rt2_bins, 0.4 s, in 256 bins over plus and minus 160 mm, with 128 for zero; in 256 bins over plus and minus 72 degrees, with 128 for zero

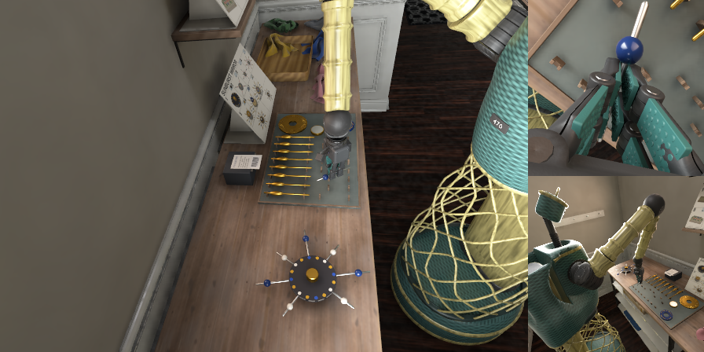R 571 -190 93, -1 -1 -100, 16 -99 1, 4. Camera 869 554 966, -4 -68 -73, -97 20 -13

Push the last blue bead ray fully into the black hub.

0 167 215 128 128 128 158 255
